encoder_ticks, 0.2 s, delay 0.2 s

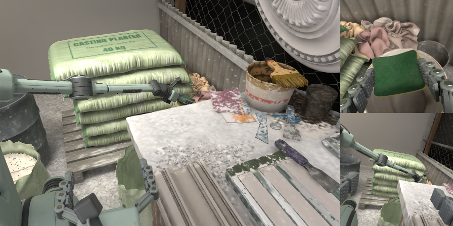R joints 11 38 33 122 -50 91 -34, 378 -225 959, 13 99 -7, 99 -13 1, 116. L joints 60 25 -47 21 -146 23 24, 866 485 562, 76 26 -60, 33 -94 0, 72. Torso joints 205. Camera 365 -567 1320, 30 75 -59, 93 -36 0
2170,2483,2429,3439,1484,3083,1656,116,2726,2336,1518,2292,384,2310,2324,72,205

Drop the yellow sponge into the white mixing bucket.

2170,2483,2429,3439,1484,3083,1656,116,2723,2344,1518,2310,376,2321,2336,115,205
